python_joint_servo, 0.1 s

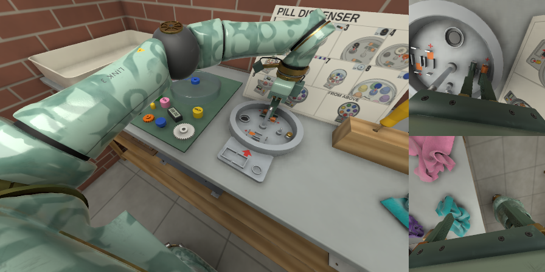R joints 43 140 -23 100 -80 110 -136, 358 -524 219, 0 0 -100, -100 -1 0, 110. L joints 120 5 -97 55 -114 110 -79, 660 38 34, 0 0 -100, 100 -5 0, 16. Torso joints 127. Base. Head 32 50. Camera 235 40 331, 55 34 -77, 53 -85 0
right.servo_j([0.758, 2.435, -0.398, 1.745, -1.394, 1.918, -2.374])
right.gripper.move(0.110)
left.servo_j([2.098, 0.088, -1.691, 0.965, -1.993, 1.928, -1.374])
left.gripper.move(0.016)
torso.move(0.127)
base.move(0.000, 0.000, 0.000)
head.move(0.557, 0.874)

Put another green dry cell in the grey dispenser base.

right.servo_j([0.763, 2.439, -0.400, 1.745, -1.393, 1.921, -2.378])
left.servo_j([2.121, 0.094, -1.692, 0.970, -1.981, 1.949, -1.388])
left.gripper.move(0.017)
